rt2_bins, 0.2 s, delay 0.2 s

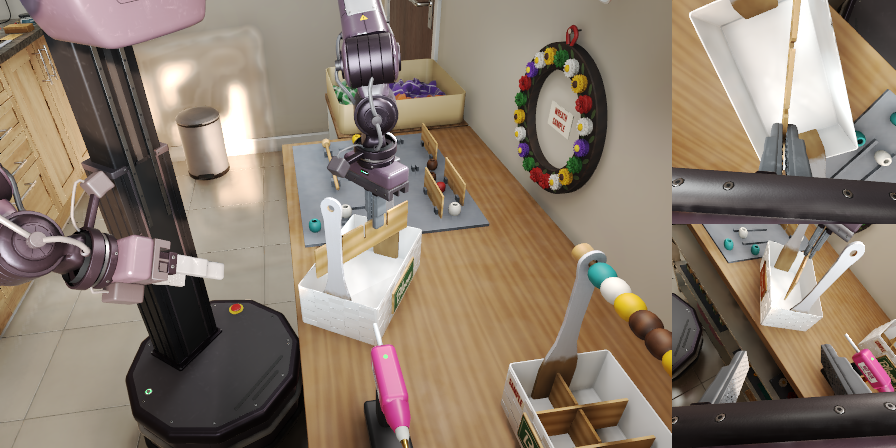R 438 -297 239, 25 74 -63, 89 9 46, 74. L 534 32 157, 0 0 -100, -95 31 0, 3. Base. Camera 874 -604 656, -46 68 -57, 85 53 -5

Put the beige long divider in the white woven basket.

0 128 128 128 128 128 128 83 127 129 110 128 129 132 254 128 128 128
